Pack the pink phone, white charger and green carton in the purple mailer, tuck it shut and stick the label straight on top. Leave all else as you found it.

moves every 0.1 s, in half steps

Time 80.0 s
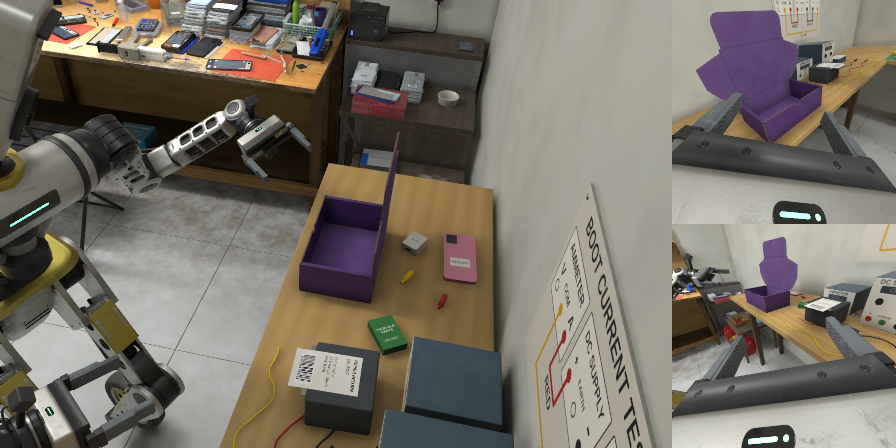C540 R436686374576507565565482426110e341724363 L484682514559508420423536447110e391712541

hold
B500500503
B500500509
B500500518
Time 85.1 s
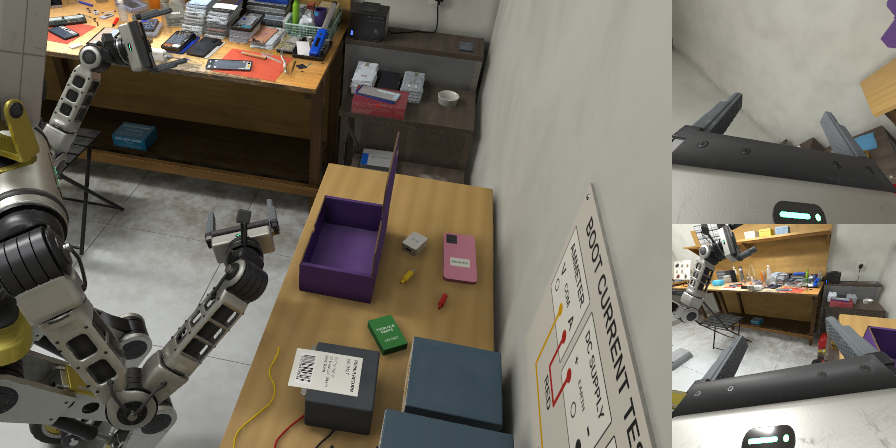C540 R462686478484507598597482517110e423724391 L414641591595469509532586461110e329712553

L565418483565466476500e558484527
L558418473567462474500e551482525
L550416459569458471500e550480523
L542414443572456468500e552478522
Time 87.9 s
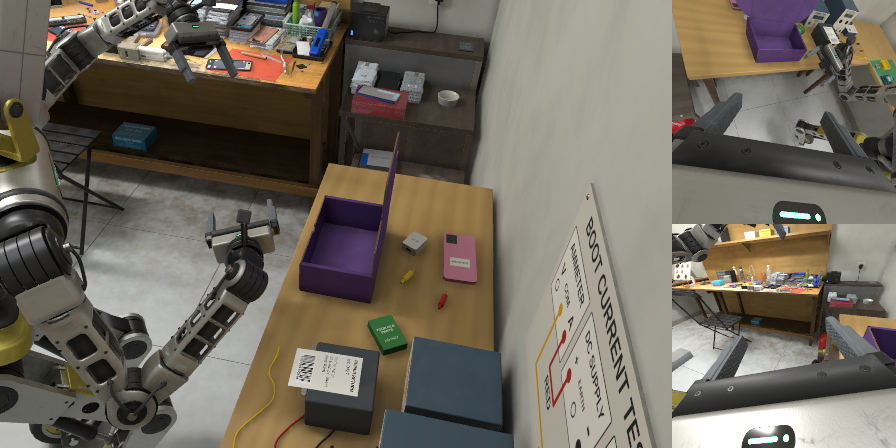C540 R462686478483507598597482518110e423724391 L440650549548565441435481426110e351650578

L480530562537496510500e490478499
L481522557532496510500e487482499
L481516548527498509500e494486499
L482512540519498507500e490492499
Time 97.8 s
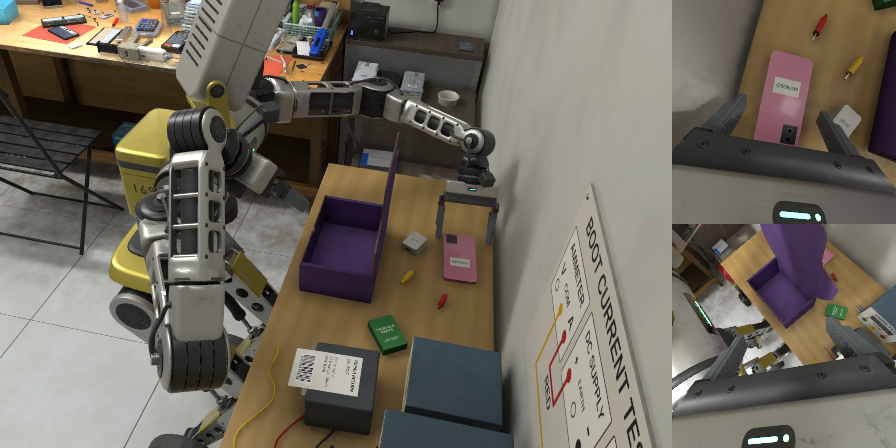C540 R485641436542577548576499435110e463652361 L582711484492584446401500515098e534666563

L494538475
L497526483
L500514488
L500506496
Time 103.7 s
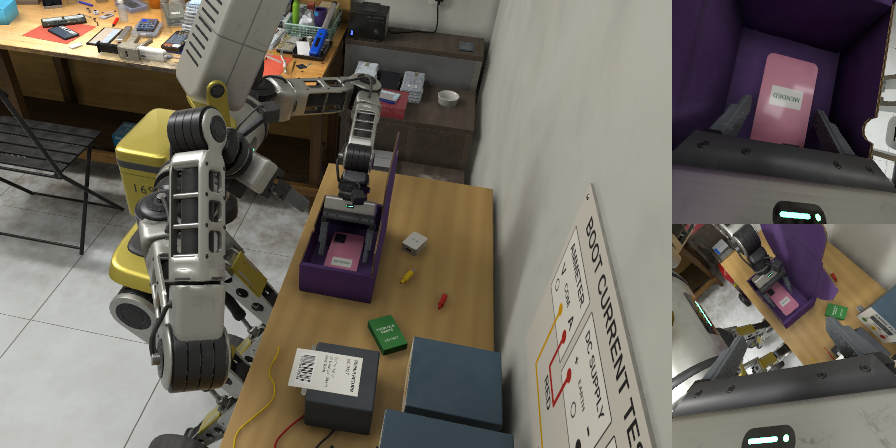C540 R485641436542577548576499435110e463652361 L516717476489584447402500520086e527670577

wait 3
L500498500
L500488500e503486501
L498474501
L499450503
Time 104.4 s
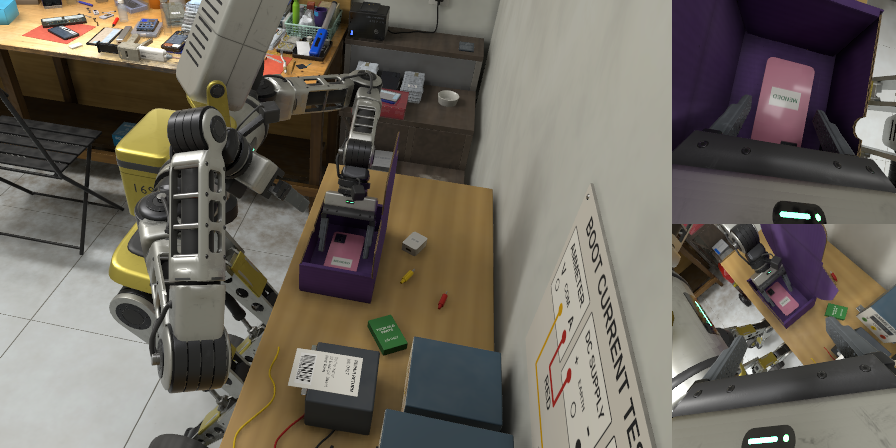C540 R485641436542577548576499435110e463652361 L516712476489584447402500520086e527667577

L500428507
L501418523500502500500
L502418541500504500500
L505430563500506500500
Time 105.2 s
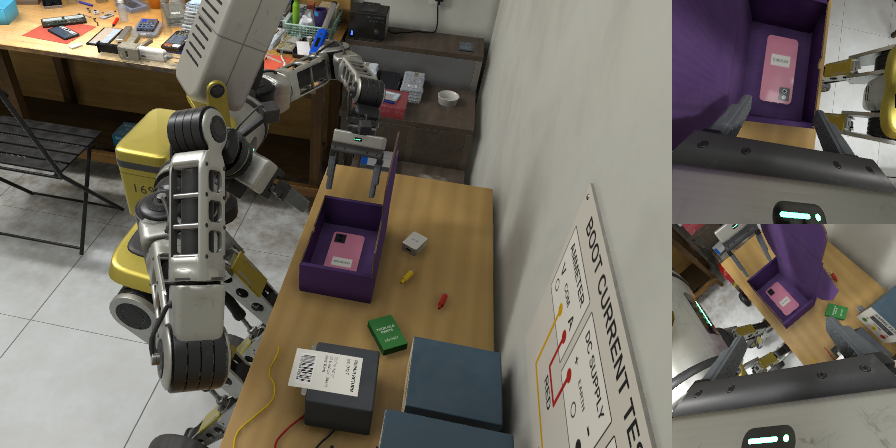C540 R485641436542577548576499435110e463652361 L519691504485584448404500528086e509658598

L526532597502510499478
L536532591502512499500
L547526579503514501500
L567520550503516501500
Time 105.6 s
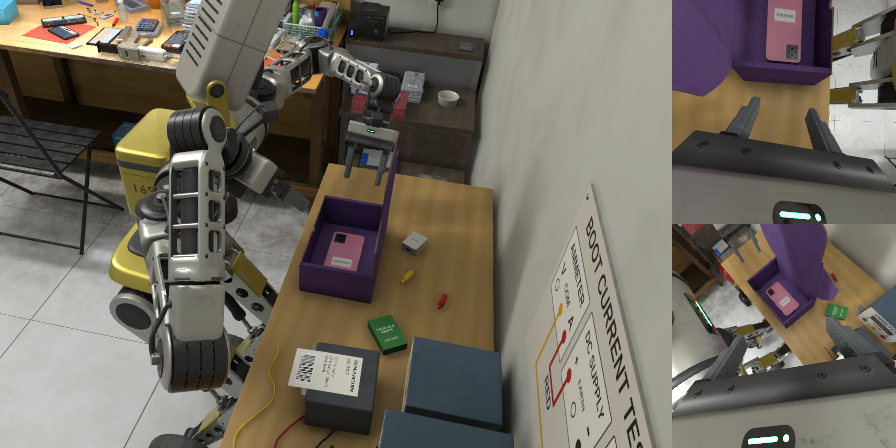C540 R485641436542577548576499435110e463652361 L528697522481585450407500537064e496659607

L583516516503518498500e555504470
L589518479503520498500
L588520456503518498500
L581520442504516500500
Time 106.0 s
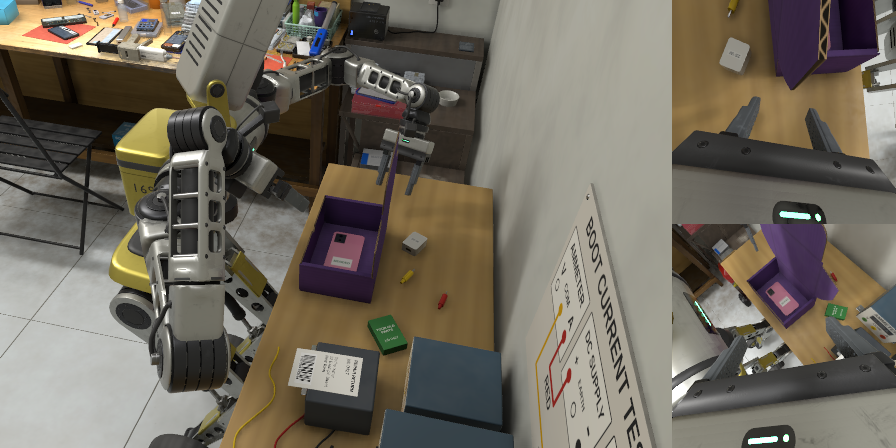C540 R485641436542577548576499435110e463652361 L547701517474586455413500550064e511661597

L575516431503516498500
L563508420502516496500
L551500416502516499500e566494406
L534496431502512499500
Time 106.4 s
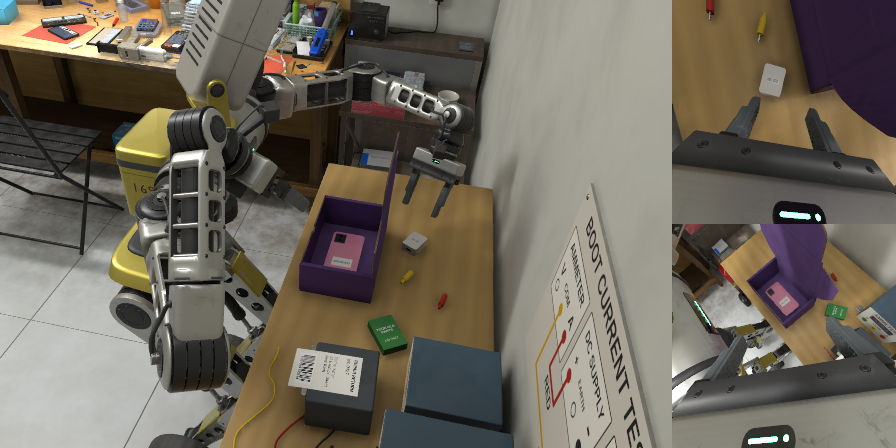C540 R485641436542577548576499435110e463652361 L560702501469586460420499560064e527662578

L518498451501508497500
L509500473
hold
hold
hold
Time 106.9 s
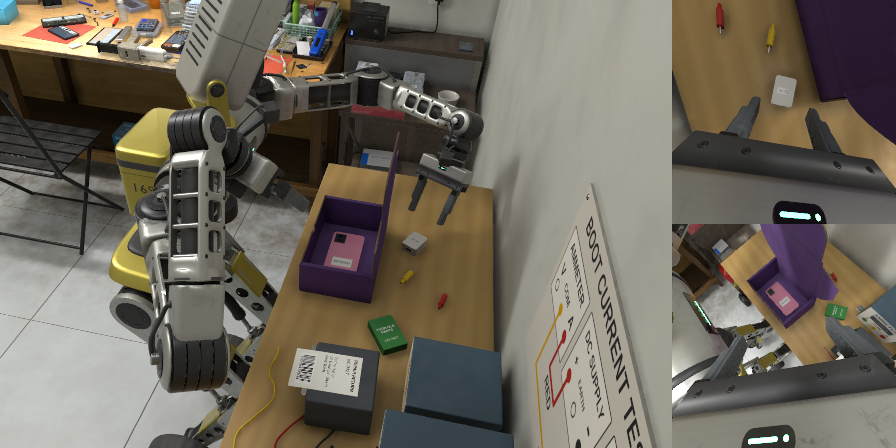C540 R485641436542577548576499435110e463652361 L562702496469587461422500562064e531662571

R511514498500504500500e482506495 L496512493
R526530496499508503500e469514489 L490526488
R547546489498512504500e473522491 L484542479
R565558480496516505500e479530492 L481550474
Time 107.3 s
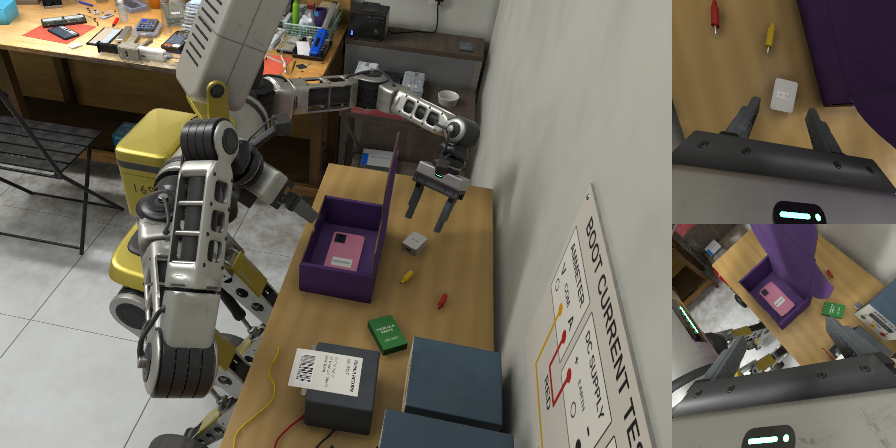C540 R490647435544578545572499431110e459655360 L560707493469587461422500562064e531664571

R574566475496518505500 L481550477
R574568472498518504500 L485540481
R570572472498518504500 L490528488
R567576474498518504491 L493516493500500500460
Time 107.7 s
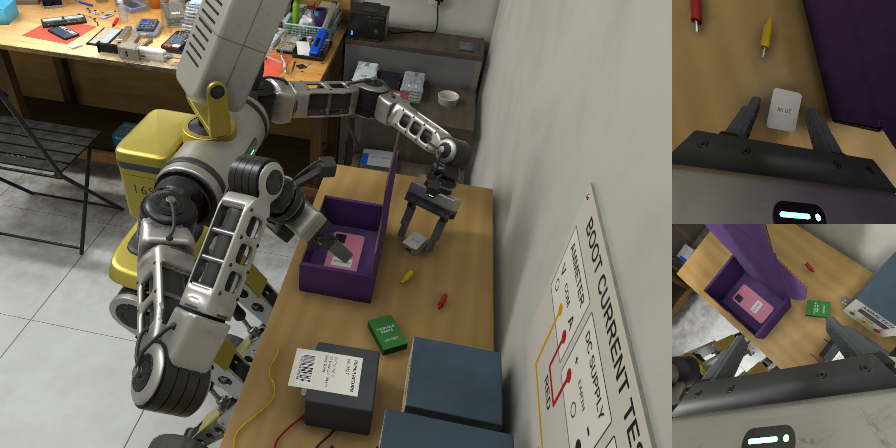C540 R507663429546581537562501422110e455663359 L556716489469587461422500562064e531668569

R560582479496520505500 L498508497500500500460
R554588480496520505500 L501502497500500500472
R547590485498520504500
R543592485498520504500 L500498500
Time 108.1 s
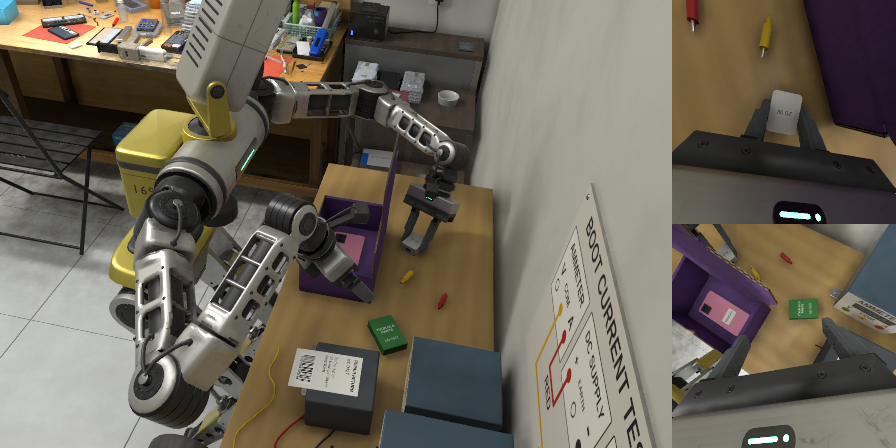C540 R519682425547584528550501413101e454670360 L556717489469587461422500562037e531669569

R543592485496520505500 L501490502
R545586486496518505500 L500478504500498500500
R540562489497514502500 L502462518500496500500
R528538492498510501500 L506452539500494500500
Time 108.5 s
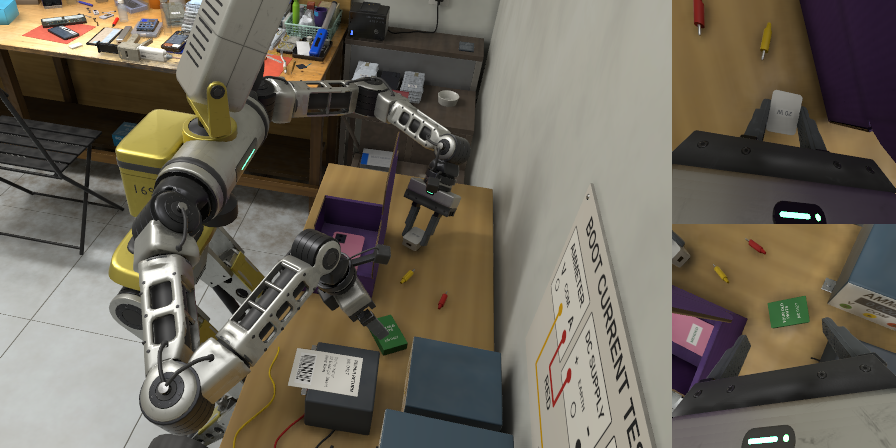C540 R527699422547586521540500408101e456677362 L556714489470587460421500561037e531667571

R514518496 L510452565500488500500
R506506498500502500500 L509456582500486500500
L493456587500486500500e457474570
L476458586501486502500
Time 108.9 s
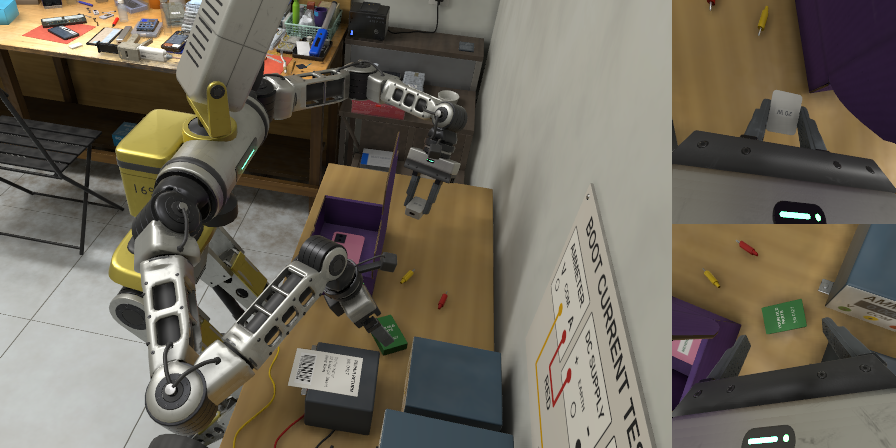C540 R530702421547586519537500407101e456678362 L557702507474587457415501553037e523662584

L457464582501484502500
L443468574500482500500
L429470557500482500500
L421470536499482503500
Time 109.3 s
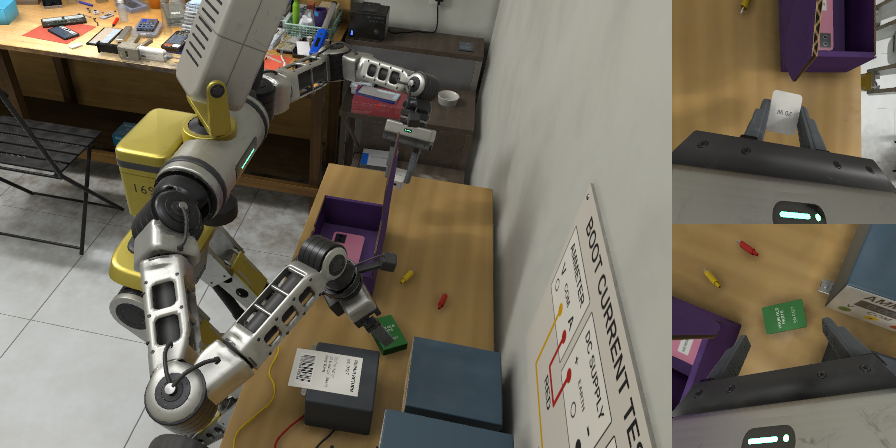C540 R530702421547586519537500407101e456678362 L545695523481587454409501541037e507659600

L418464505499484503500
L421460472501486502500
L430468442501490502500
L442478423500492500500
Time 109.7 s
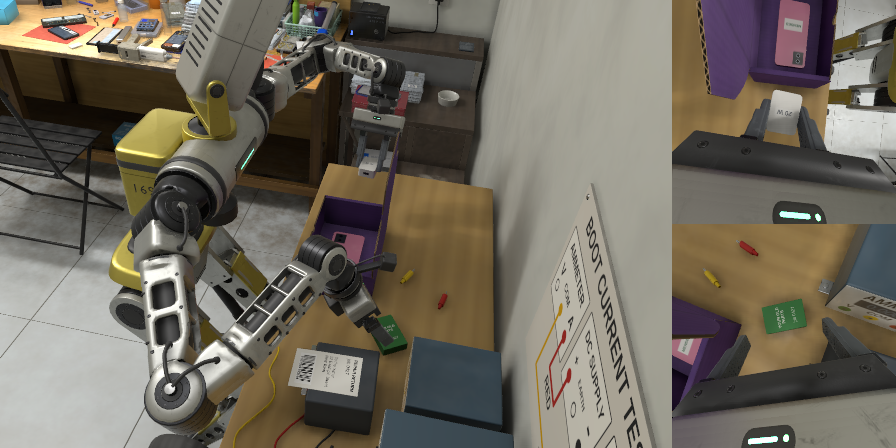C540 R530702421547586519537500407101e456678362 L528687518485587453405500530037e501657604

R500500500 L452488409498494501500e555488463
L460496402498494501500
L468504400498494501500
L472510399498494501500
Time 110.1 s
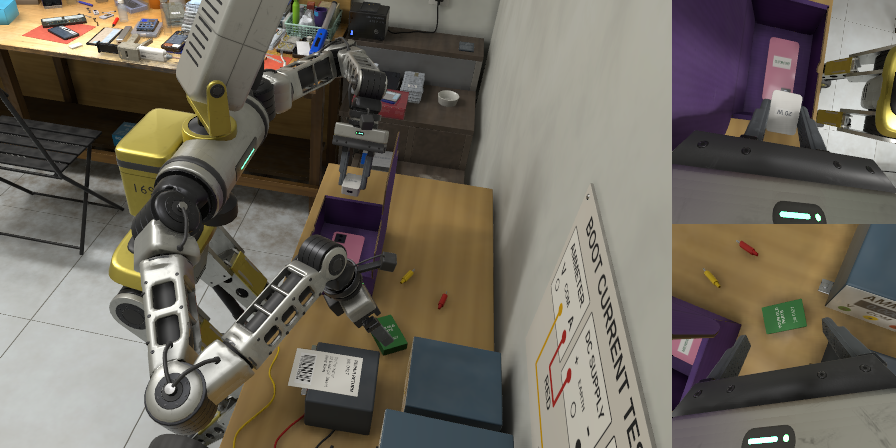C540 R530702421547586519537500407101e456678362 L519686497487587452403500526037e515654593

L478514398500494500500
L483516397499496498500
L488520399497496499500e556494401
L493524403497496499500e544494406
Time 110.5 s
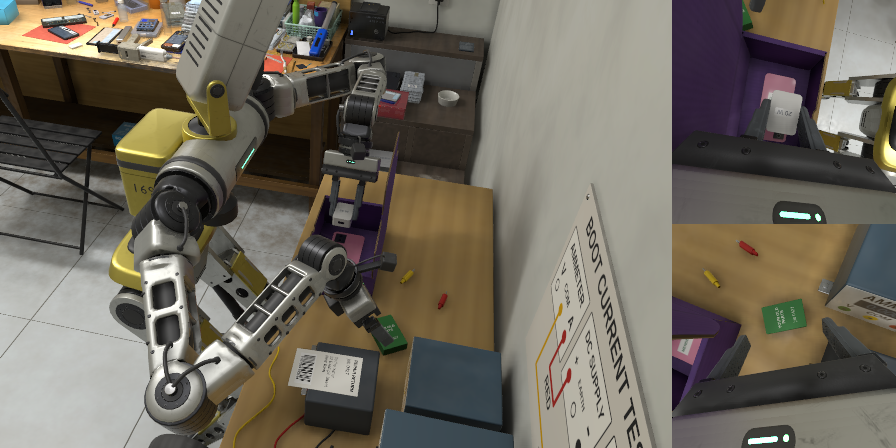C540 R530702421547586519536500407101e456678362 L514690475489587452403500522037e530653572

L497520424499496498500
L498514449
L501506476
hold
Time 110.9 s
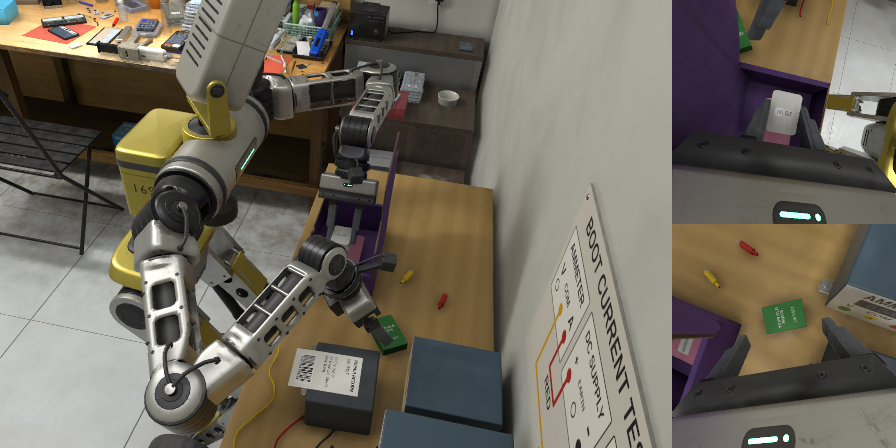C540 R530702421547586519537500407101e456678362 L514693463490587451402500521037e535653560

L502500499
hold
R500502500 L500502500
R507512503 L500510500
R513524506 L500522500
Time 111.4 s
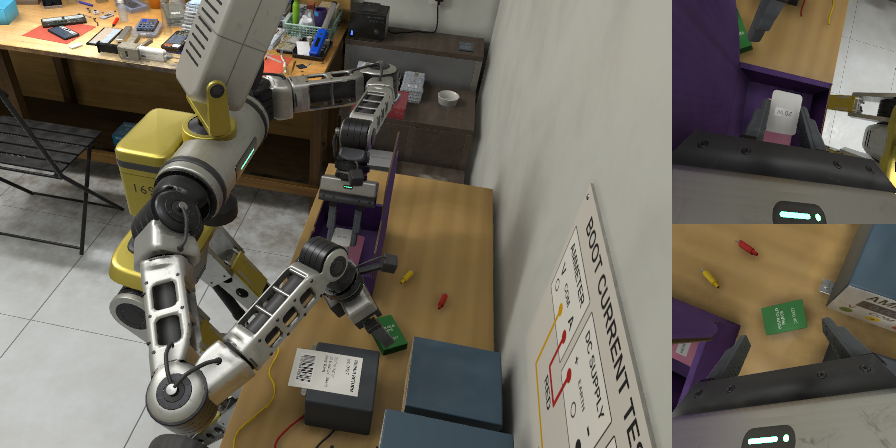C540 R531704422547586519537500407101e457679362 L514694463490587451402501521037e535653560

R524540511 L500540500
R529552512 L500554500
R528550511 L501560502
R523538509501502497500 L500558500
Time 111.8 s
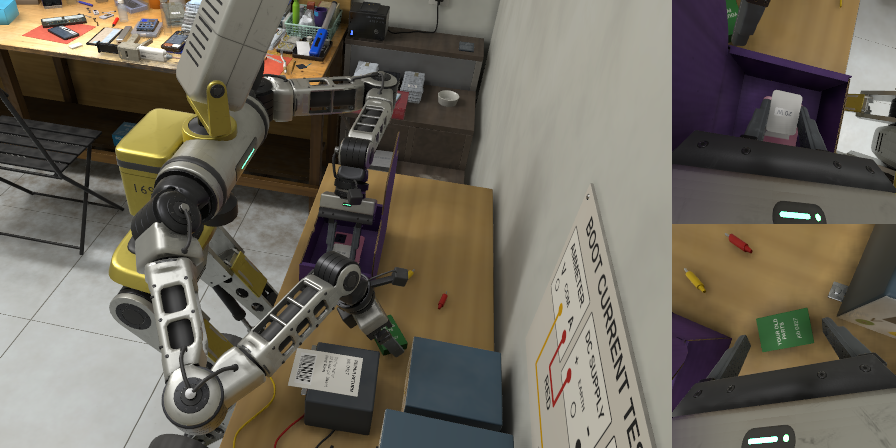C540 R537714424547586519536500407101e460684365 L514706463490587451402500521037e535660560

R514526508 L500548500
R509514504500500500460 L500538500
R504506500500500500460 L500524500
R500502500500500500472 L500514500500498500515
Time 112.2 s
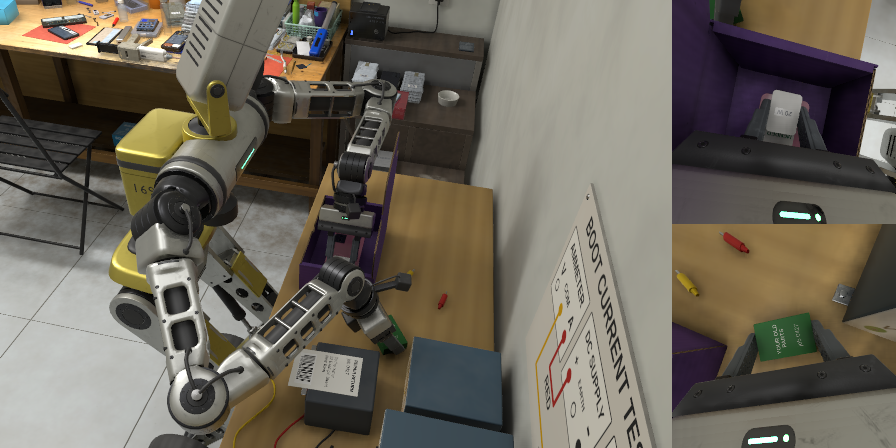C540 R538717425548586519536500407072e461687367 L514714463490587451402500520037e535665560

L500506500
hold
hold
R500500500
R493492497
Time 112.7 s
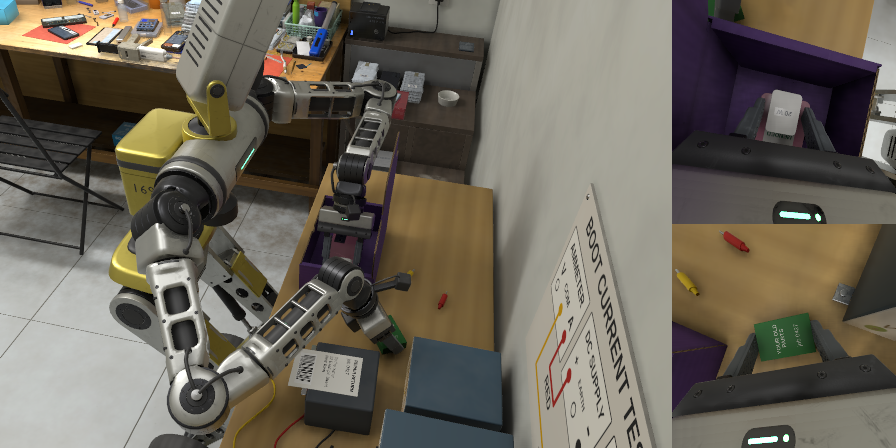C540 R538717425548586519536500407071e461687367 L514714463491587451402500520052e535665560

R484482494 L500498500
R472464489 L500488500
R461448487 L500472500
R452432483500498500500 L500450504e502466506
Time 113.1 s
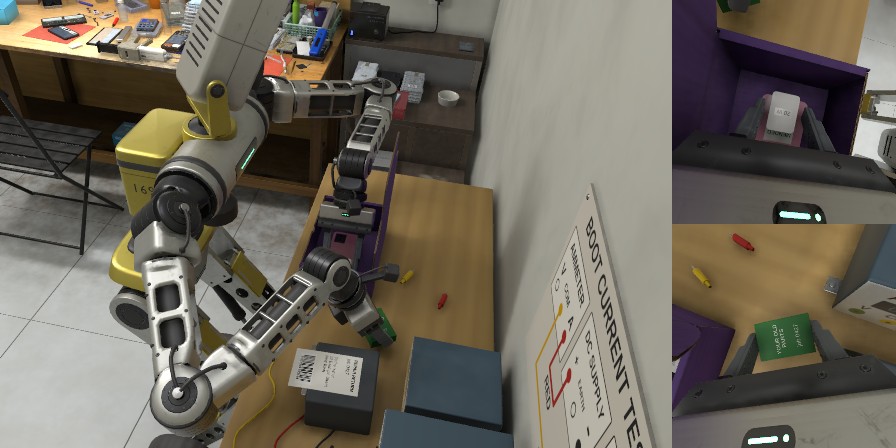C540 R531708422548586519536500407070e457682364 L514710463490587451402500520052e535664560

R448422485500496500500 L500432512
R450412492500496500500 L501428535
R455408500500494500500 L504434559
R463408516500492500500 L509440577
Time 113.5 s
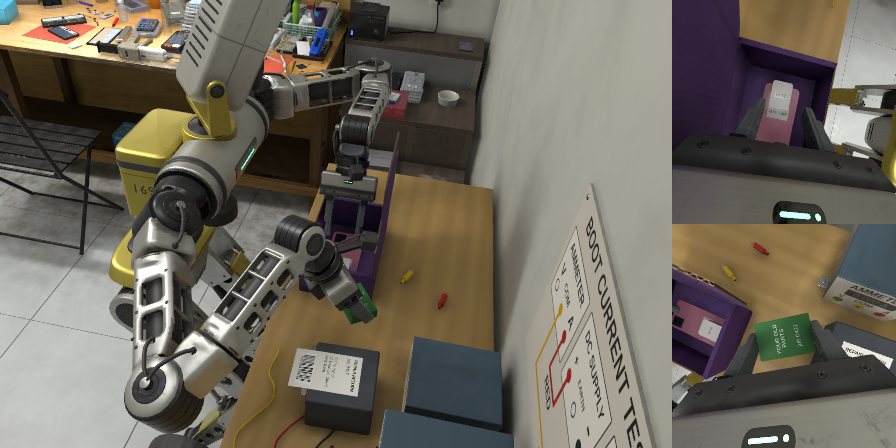C540 R520688421548585520540500408070e452672360 L514694473491587451402501520052e532655568

R471410533501492502500 L511444585501502502500
R474416552499490503500 L516446589
R475424565500490500500 L521446589
R482448580500490500500e589454532 L525448588502500499500
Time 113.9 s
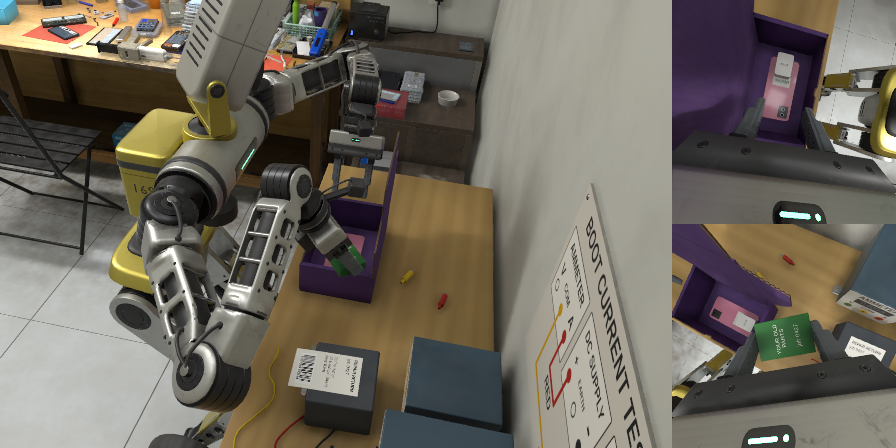C540 R514671433546585524546500411070e467667363 L518682492490587451402500520052e521652587

R494474591500488500500e585448541 L528448586503500501484
R504502597500490500500 L535446585
R513526596501494502500 L540446581503502501500
R516540596503494501500 L549448571
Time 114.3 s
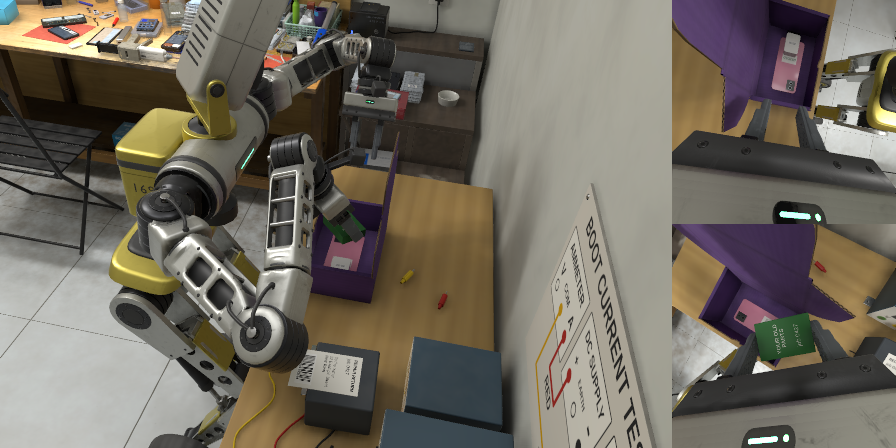C540 R516673454544586526551500414070e487660375 L526670510490587452402500521036e509651598

R517546594502494499500 L561452556
R519552590 L579464528503500498500e520488483
R521554589502498499500 L594478502504502500500e544484461
R523554585502496499500 L602490485504502500500e552488451
